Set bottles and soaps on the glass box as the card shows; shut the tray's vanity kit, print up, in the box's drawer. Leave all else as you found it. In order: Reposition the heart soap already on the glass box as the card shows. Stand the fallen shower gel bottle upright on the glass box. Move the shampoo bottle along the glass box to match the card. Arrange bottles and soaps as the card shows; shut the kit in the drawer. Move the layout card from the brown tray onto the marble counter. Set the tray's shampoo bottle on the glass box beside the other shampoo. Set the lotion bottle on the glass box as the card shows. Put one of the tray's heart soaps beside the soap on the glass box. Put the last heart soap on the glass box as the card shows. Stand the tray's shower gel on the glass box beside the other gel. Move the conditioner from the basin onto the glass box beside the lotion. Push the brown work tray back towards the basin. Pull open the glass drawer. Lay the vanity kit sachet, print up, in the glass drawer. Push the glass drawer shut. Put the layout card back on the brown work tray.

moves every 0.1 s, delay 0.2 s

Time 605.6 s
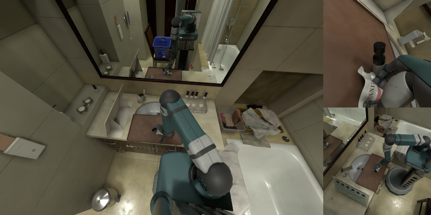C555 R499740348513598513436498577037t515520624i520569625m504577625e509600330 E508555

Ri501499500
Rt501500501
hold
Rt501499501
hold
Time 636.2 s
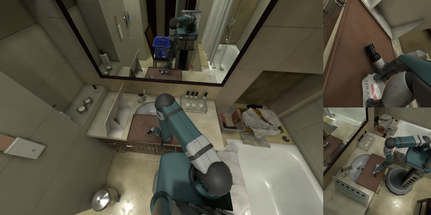C555 R493740345514595529422493563043t512525622i521581625m504585625e503604327 E508555

hold
hold
hold
hold
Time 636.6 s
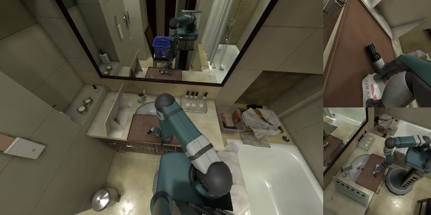C555 R493740345514595529422493563043t512525622i521581625m504585625e503604327 E508555

hold
hold
hold
hold
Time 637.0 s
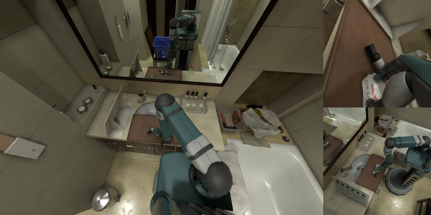C555 R493740345514595529422493563043t512525622i521581625m504585625e503604327 E508555

hold
hold
hold
hold
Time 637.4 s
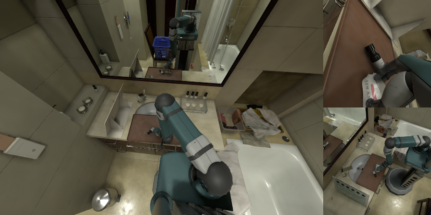C555 R493740345514595529422493563042t512525622i521581625m504585625e503604327 E508555

hold
hold
hold
hold
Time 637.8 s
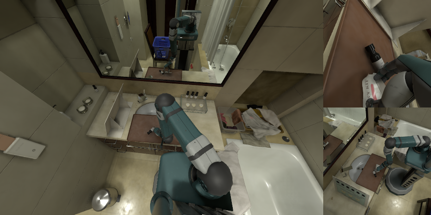C555 R493740345514595529422493563043t512525622i521581625m504585625e503604328 E508555

hold
hold
hold
hold
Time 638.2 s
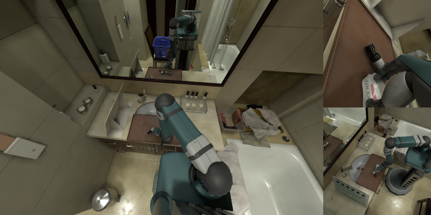C555 R493740345514595529422493563042t512525622i521581625m504585625e503604327 E508555

hold
hold
hold
hold
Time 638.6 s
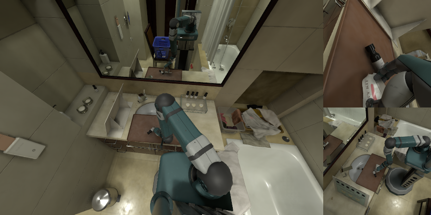C555 R493740345514595529422493563042t512525622i521581625m504585625e503604327 E508555

hold
hold
hold
hold
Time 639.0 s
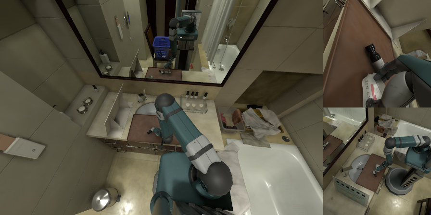C555 R493740345514595529422493563042t512525622i521581625m504585625e503604327 E508555

hold
hold
hold
hold
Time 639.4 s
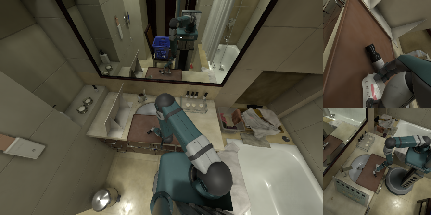C555 R493740345514595529422493563042t512525622i521581625m504585625e503604327 E508555

hold
hold
hold
hold
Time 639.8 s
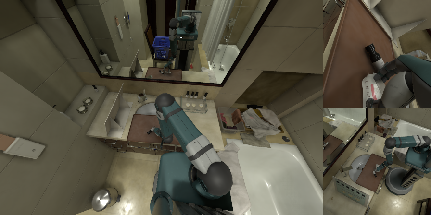C555 R493740345514595529422493563042t512525622i521581625m504585625e503604327 E508555

hold
hold
hold
hold
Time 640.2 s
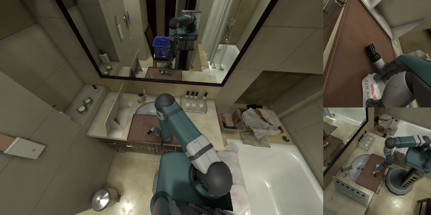C555 R493740345514595529422493563042t512525622i521581625m504585625e503604327 E508555

hold
hold
hold
hold
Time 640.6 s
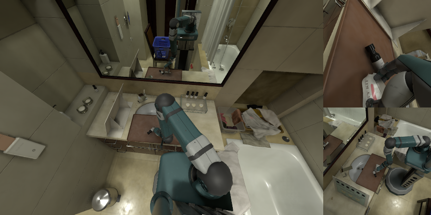C555 R493740345514595529422493563042t512525622i521581625m504585625e503604327 E508555

hold
hold
hold
hold
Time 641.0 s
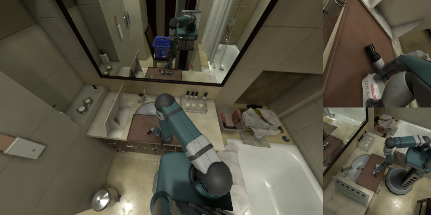C555 R493740345514595529422493563042t512525622i521581625m504585625e503604327 E508555

hold
hold
hold
hold
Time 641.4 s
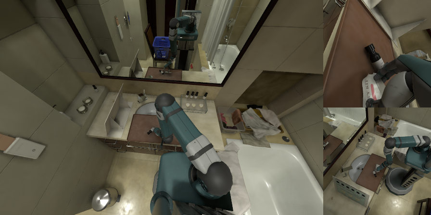C555 R493740345514595529422493563042t512525622i521581625m504585625e503604327 E508555

hold
hold
hold
hold
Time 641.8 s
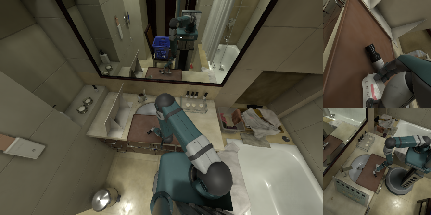C555 R493740345514595529422493563042t512525622i521581625m504585625e503604327 E508555

hold
hold
hold
R499512500501500501500
